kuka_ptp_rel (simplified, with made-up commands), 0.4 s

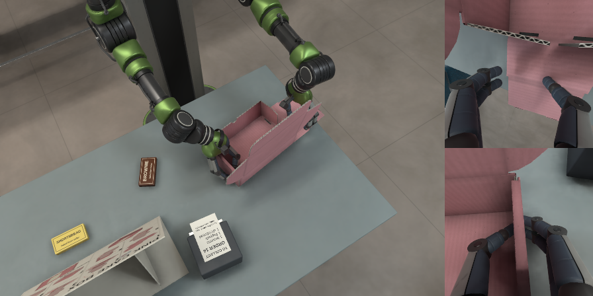R joints -2 -3 79 54 -54 45, 562 -127 24, 66 4 -75, 11 -99 4, 3, tips 0 -10 143, 12 10 147, -12 10 146. L joints -5 13 74 7 -109 11, 534 173 42, 29 -1 -96, -95 -11 -29, 68, tips 0 50 147, 12 -36 147, -12 -36 147. Torso joints 727. Base. Camera 944 -359 1004, -42 23 -87, 55 83 -4

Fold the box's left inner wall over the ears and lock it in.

R: PTP_REL {A1 0.21, A2 0.00, A3 -0.23, A4 0.51, A5 -0.02, A6 -0.43}
R: GRIP(0.0)
L: PTP_REL {A1 9.58, A2 -6.25, A3 7.71, A4 -3.62, A5 6.15, A6 -9.80}
L: GRIP(56.2)
L: SET_thumb({thumb_x 0.0, thumb_y -12.3, thumb_z -1.0})
SET_base({forward 0.3, left -0.1, turn_left 0.00})
